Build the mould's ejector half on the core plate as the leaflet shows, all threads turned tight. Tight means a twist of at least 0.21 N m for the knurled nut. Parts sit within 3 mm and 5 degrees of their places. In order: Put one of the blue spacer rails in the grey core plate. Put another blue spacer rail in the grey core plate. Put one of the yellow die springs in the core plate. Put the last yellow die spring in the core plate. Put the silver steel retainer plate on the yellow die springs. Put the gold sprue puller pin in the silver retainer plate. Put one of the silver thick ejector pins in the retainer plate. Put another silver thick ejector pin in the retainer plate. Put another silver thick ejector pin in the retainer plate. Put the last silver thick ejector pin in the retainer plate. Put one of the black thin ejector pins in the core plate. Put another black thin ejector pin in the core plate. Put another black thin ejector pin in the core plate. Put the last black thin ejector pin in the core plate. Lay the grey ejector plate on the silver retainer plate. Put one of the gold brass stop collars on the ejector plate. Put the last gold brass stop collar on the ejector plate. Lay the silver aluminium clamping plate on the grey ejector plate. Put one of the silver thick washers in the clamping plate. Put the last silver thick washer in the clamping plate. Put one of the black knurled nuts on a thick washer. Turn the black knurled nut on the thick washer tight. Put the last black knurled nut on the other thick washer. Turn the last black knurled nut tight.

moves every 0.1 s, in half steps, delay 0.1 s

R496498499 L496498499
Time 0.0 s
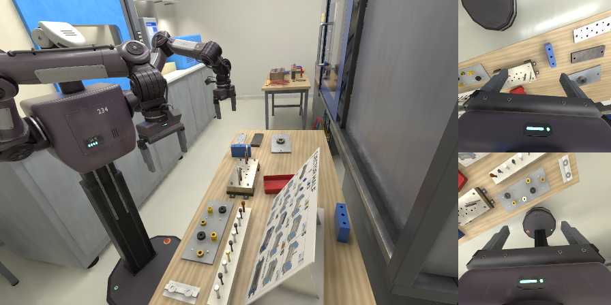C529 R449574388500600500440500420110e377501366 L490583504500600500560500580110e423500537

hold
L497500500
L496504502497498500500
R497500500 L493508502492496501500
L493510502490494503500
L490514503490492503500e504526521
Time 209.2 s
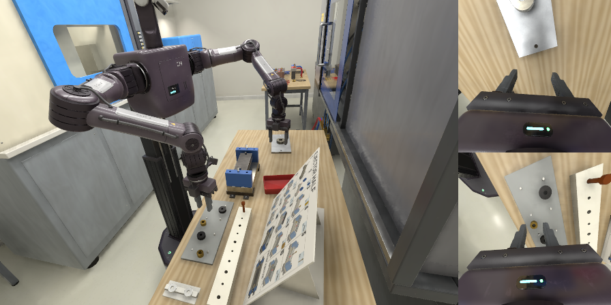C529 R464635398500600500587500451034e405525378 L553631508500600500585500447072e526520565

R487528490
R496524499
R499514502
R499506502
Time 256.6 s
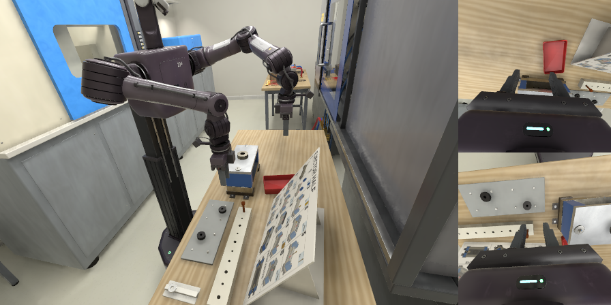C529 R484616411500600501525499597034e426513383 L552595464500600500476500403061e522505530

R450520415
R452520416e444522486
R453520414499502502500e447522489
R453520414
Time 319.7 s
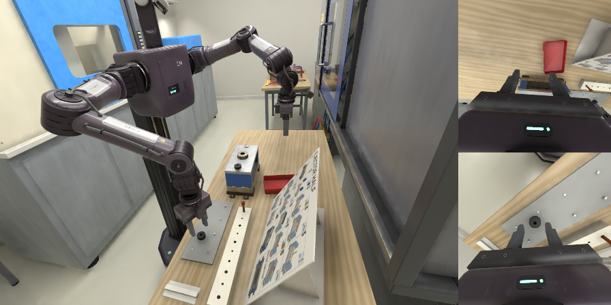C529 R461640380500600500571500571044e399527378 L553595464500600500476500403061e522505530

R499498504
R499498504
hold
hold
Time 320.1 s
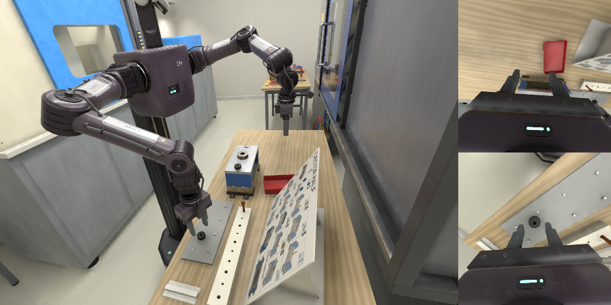C529 R461639380500600500571500571044e399527378 L553595464500600500476500403061e522505530

R499506502
R499516502
R498528503
R499536504
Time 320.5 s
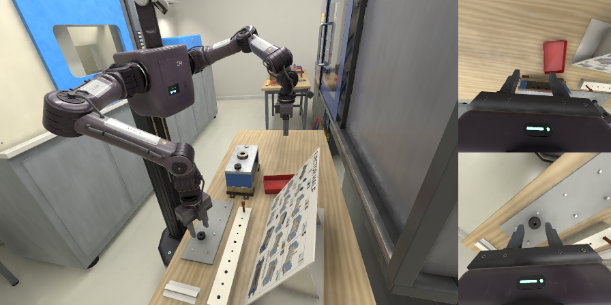C529 R461642380500600500571500571044e400528378 L553595464500600500476500403061e522505530

R499530502
R499520502
R499508502
hold
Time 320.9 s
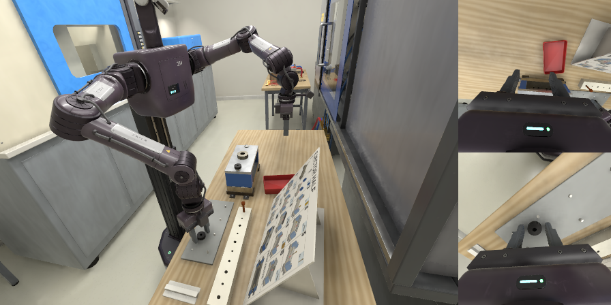C529 R461648380500600500571500571044e403531378 L553595464500600500476500403061e522505530

hold
R499498504
R500498503500498500460
R500498503500498500460
R499498502500500500460
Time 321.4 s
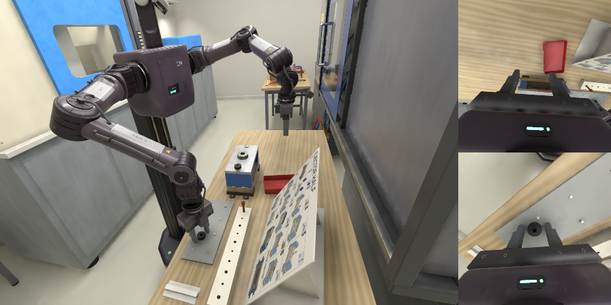C529 R461649380500600500570500571044e403531378 L553595464500600500476500403061e522505530

hold
R498498503500500500466
hold
hold
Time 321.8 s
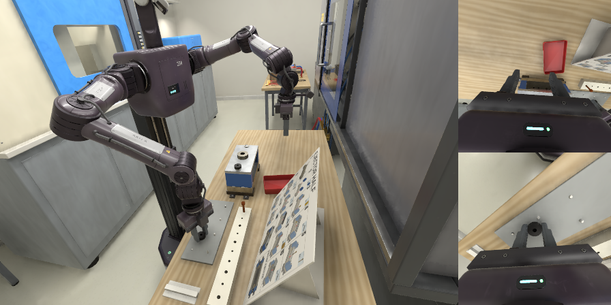C529 R461649380500600500570500571028e403531378 L553595464500600500476500403061e522505530

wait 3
R499482502
R501466506500498500500
R506448515499490502500
R512436530499478502500
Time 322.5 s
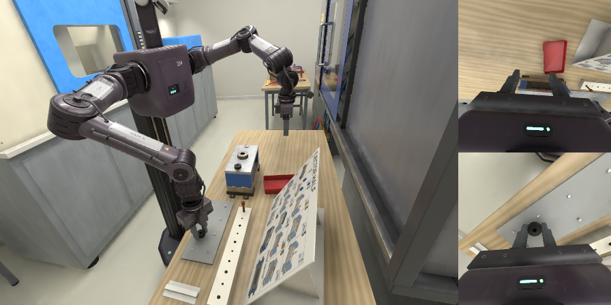C529 R461645381500600501570499572028e402530378 L553595464500600500476500403061e522505530

R521440550500462500500
R529450566500446500500
R533456575500438500500e546478503 Le499506492
R535460579500436500500
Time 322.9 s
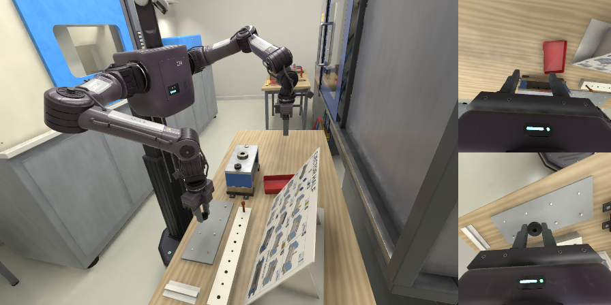C529 R466633390500600500547500588028e403525378 L553595464500600500476500403061e522505530

R535460579500436500500
R535460579500436500500
R536460580500436500500
R535460581500436500500
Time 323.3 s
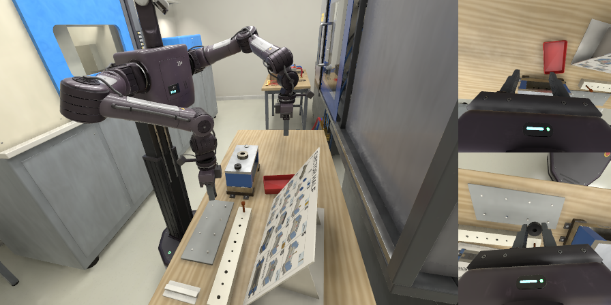C529 R474624407500600500498500600028e414521379 L553595464500600500476500403061e522505530

R533460580500436500500e570472525
R535460579500436500500
R535462579500436500500
R535464579502436501500
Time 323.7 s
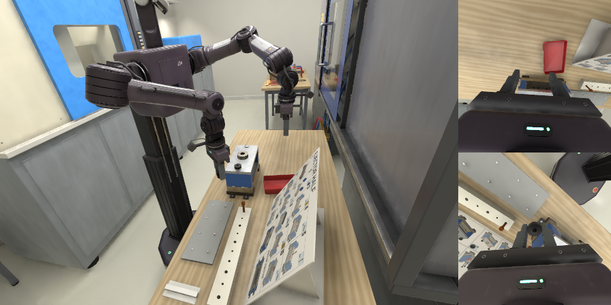C529 R482615425500600500450501587028e429515384 L553595464500600500476500403061e522505530

R535468579502436501500
R535474579500436500500
R536480580500436500500
R535484579500436500500e562480560
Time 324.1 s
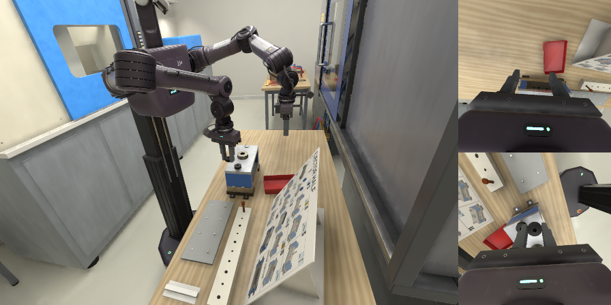C529 R490609442500600500415500552028e443511393 L553595464500600500476500403061e522505530

R535484579501436498500
R533484577501436498500
R534484576500436500500
R534484576500436500500
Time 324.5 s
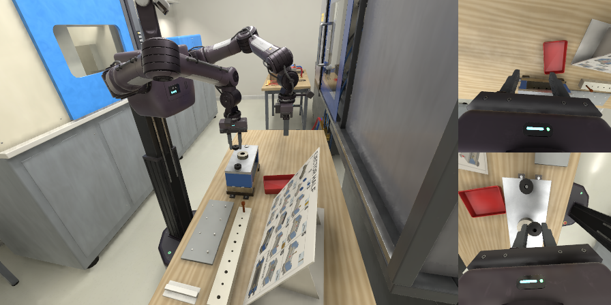C529 R498606459500600500400500504028e456506407 L553595465500600500476500403061e522505530

R533486577501436498500
R531486576501438498500
R531490568500444500500
R525498558500450500500
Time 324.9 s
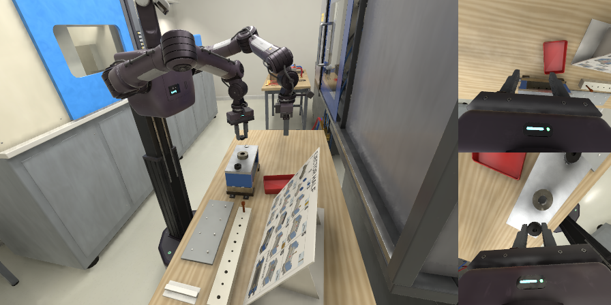C529 R506603476500600500410500456028e465503422 L553595465500600500476500403061e522505530

R516512538501466498500
R506520518501484498500
R501520506501494498500
R497514500
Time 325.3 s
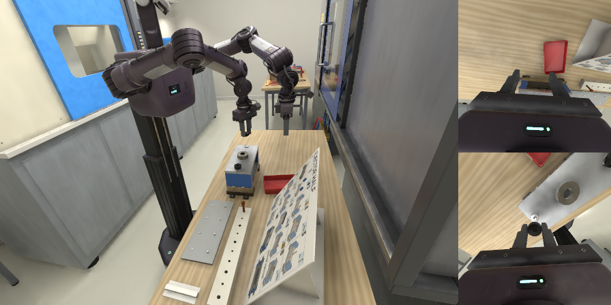C529 R511605486500600500425500434028e469504432 L553595465500600500476500403061e522505530

R497506498
hold
hold
hold
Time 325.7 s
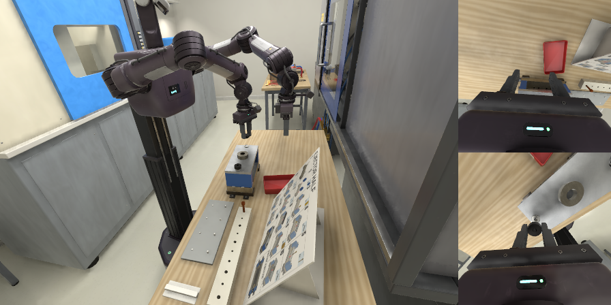C529 R511607486500600500425500433028e469505433 L553595465500600500476500403061e522505530

hold
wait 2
R495500496
R494500495
hold
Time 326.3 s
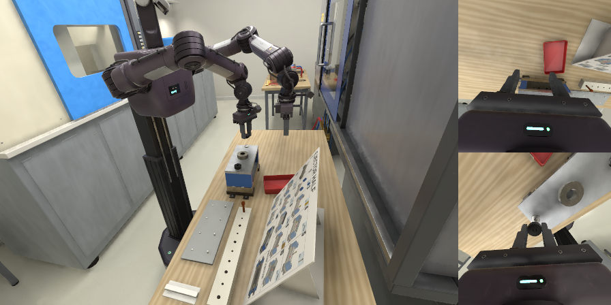C529 R511607486500600500425500434028e469505433 L553595465500600500476500403061e522505530

hold
hold
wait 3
R497512500499498502500
R497524500
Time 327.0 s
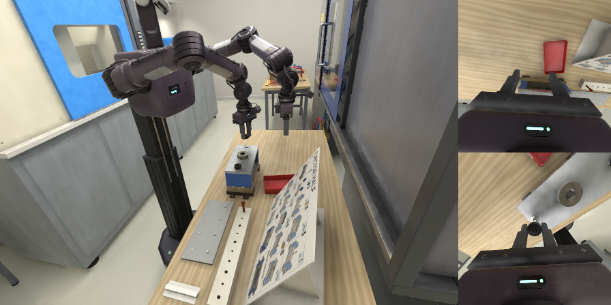C529 R511607485500600500425500433028e469505432 L553595465500600500476500403061e522505530

R497530500
R496528499
R496520499
R496510499
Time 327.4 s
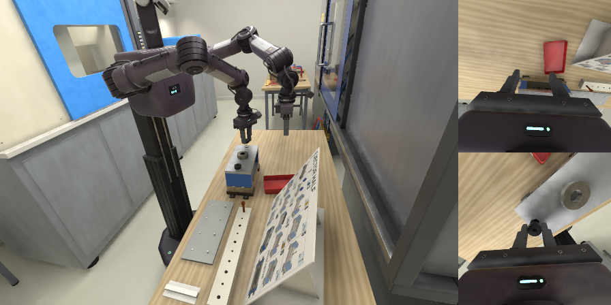C529 R511614485499600500426499433028e470508434 L553595465500600500476500403061e522505530

R497508498
R498508499
R497506500
R497504500
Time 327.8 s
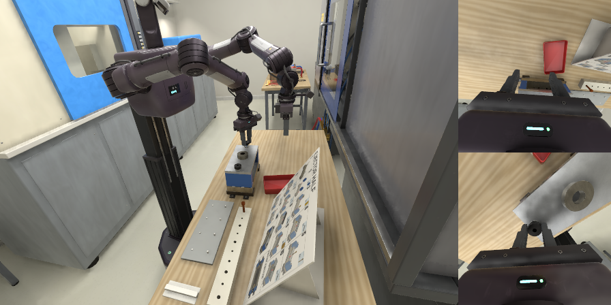C529 R511616485499600500426499433028e471510434 L553595465500600500476500403061e522505530

hold
hold
R498500499498546499500
R498502499498594499500
R497502500501608498500
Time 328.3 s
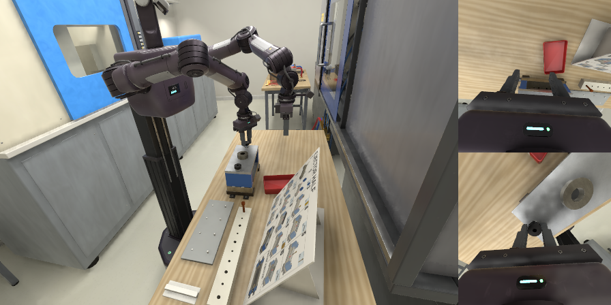C529 R510617485500600499417499444028e471511434 L553595465500600500476500403061e522506530

R497502500501610498500
R497502500500610500500
R497502500500610500500e499514494
R497502500500610497500e500500500
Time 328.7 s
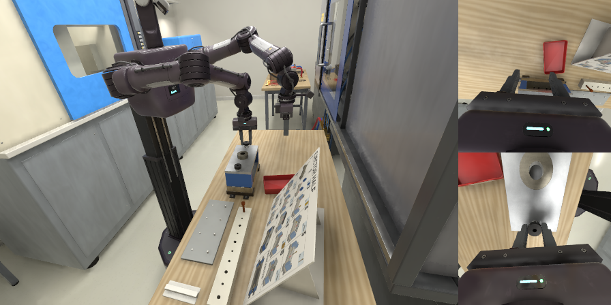C529 R510617485499600500403499524028e471519430 L553595465500600500476500403061e522506530

R497502500498610499500e501504498
R497502500500612500500e500500500
R497502500500610500500
R497502500498610499500e500504500
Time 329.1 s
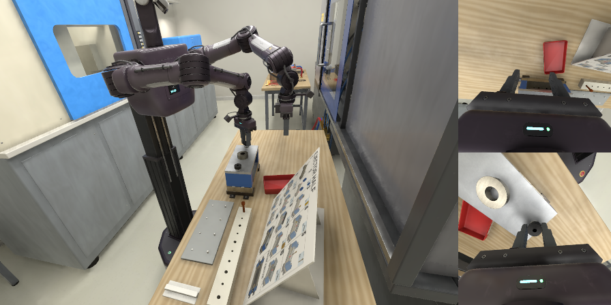C529 R510617485499600500453499588028e471519430 L553595465500600500476500403061e522505530

R497502500498610499500e502500501
R497502500500610500500e500500500
R497502500500610500500e500498503
R498502499498608499500e501508498
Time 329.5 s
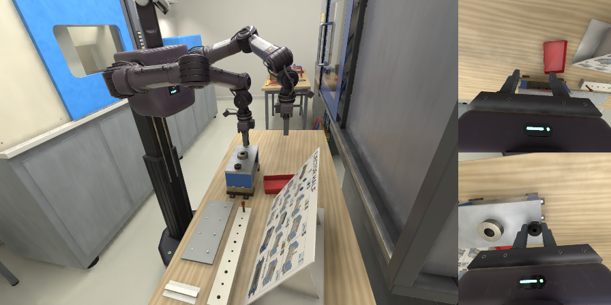C529 R510617486500600501535500594028e471519430 L553595465500600500476500403061e522506530

R498502499500608500500e500508503
R498502499500610500500e502506504
R498502499500610500500e500504503
R498502499500610500500e500500503
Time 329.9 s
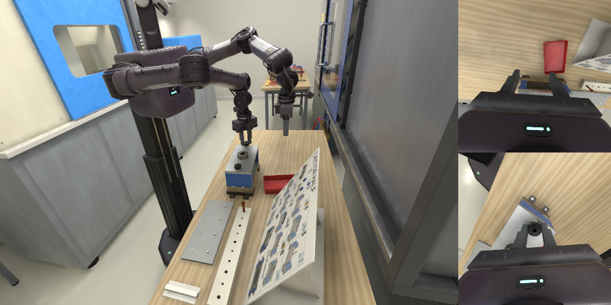C529 R510617486500600500593500537028e471520429 L553595465500600500476500403061e522506530

R498502499500608500500e500502503
R498502499500608500500e502498507
R498502499500610500500e502502504
R498502499500610500500e502504501
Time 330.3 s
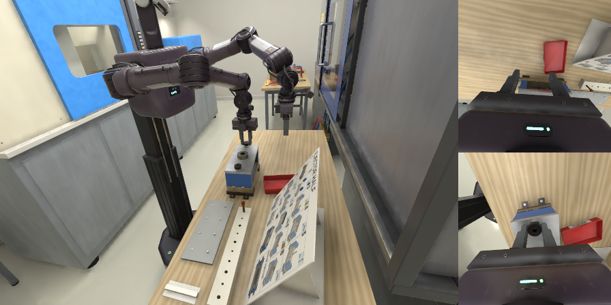C529 R510617486500600500589500455028e471519430 L553595465500600500476500403061e522506530

R498502499500610500500e501506506
R498502499500608500500e500506500
R498502499500600500500
R498502499500562500500
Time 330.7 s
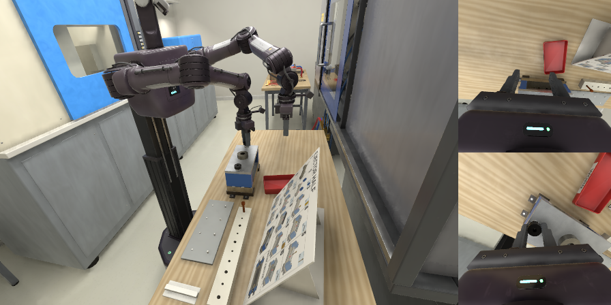C529 R511617485500600500526500403028e471520430 L553596465500600500476500403061e522506530

R498502499500522500500
hold
hold
R498498499500500500500
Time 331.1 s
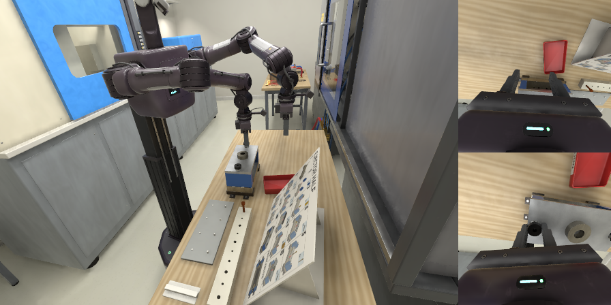C529 R511617485500600500498500400028e471522429 L553595465500600500476500403061e522506530

hold
hold
hold
R497498500500500500500
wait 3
R497498500500500500510
R497498500500500500509
hold
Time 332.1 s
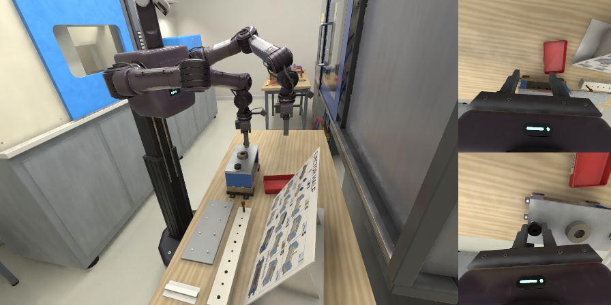C529 R511617485500600500497500400028e471522429 L553595465500600500476500403061e522506530

hold
hold
R497500498500468500500
R497502498500422500500
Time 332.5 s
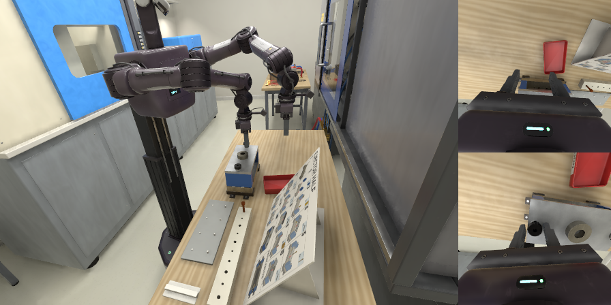C529 R511617486500600500501500400037e471522429 L553595465500600500476500403061e522506530

R497502500500398500500e501470511
R497500500500392500500
R497498500500390500500
R496498499500390500500e501466518
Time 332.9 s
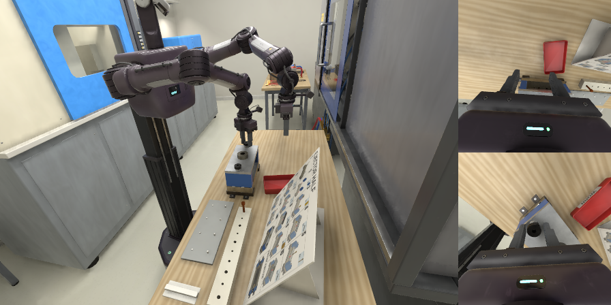C529 R511617485500600500570500429037e471517431 L553595465500600500476500403061e522506530

R496498499500390500500
R496498499500392500500
R496498499500392500500
R498498499500390500500e499480514
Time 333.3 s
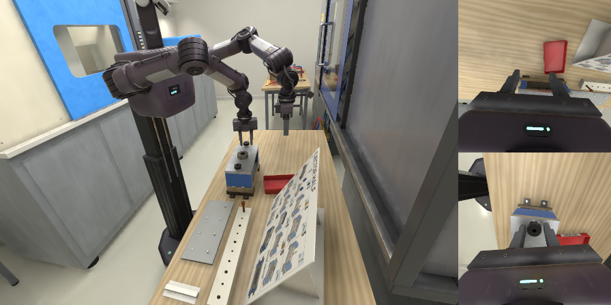C529 R510617485500600500600500505037e471509435 L553595465500600500476500403061e522506530

R497498500500390500500e501496508
R497500500500390500500e500502497
R496500499501392498500e500500500
R496498499500392500500e500500500
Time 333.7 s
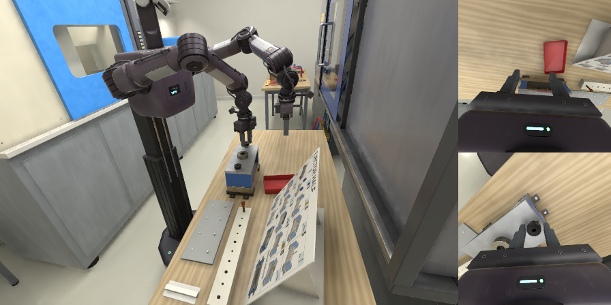C529 R511617486500600500562500578037e471507437 L553595465500600500476500403061e522506530

R497498498500390500500e501506498
R497498500500390500500e501506498
R497498500500390500500e500500503
R497498500500390500500e502504504
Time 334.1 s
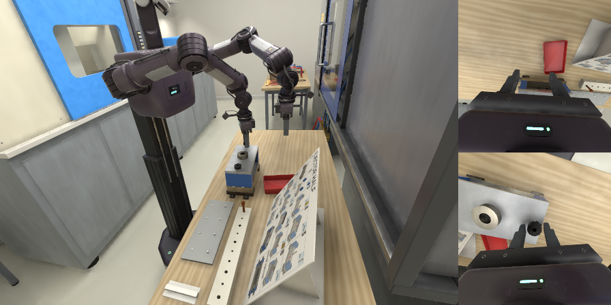C529 R510617486500600500483500599037e471507437 L553595465500600500476500403061e522506530

R497498498500390500500e501504498
R497498498502392501500e501504498
R496500499502392501500e500500503
R497500500500390500500e500502503
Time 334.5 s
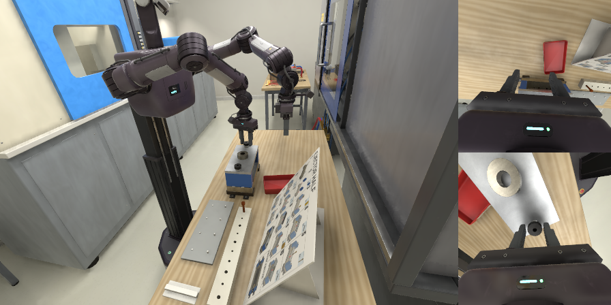C529 R510617485499600500415500553037e471506437 L553595465500600500476500403061e522506530

R497498500500390500500e502506501
R496498499500390500500e500498503
R496498499500390500500e500498503
R496498499500392500500
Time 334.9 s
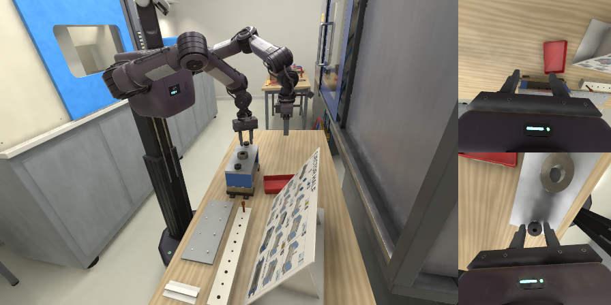C529 R510617485500600499404500471037e470506437 L553595465500600500476500403061e522506530

R498498499500420500500
R498498499500464500500
hold
hold
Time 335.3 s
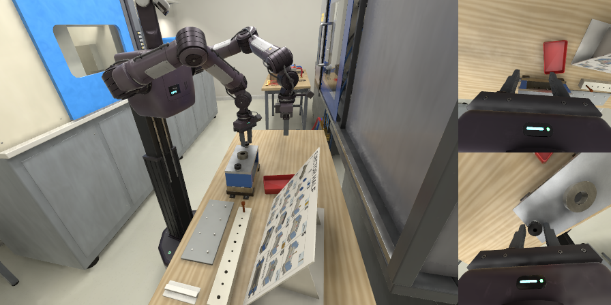C529 R510617486500600499428500431037e470503440 L553595465500600500476500403061e522506530

R497500498500502500485
hold
hold
hold
hold
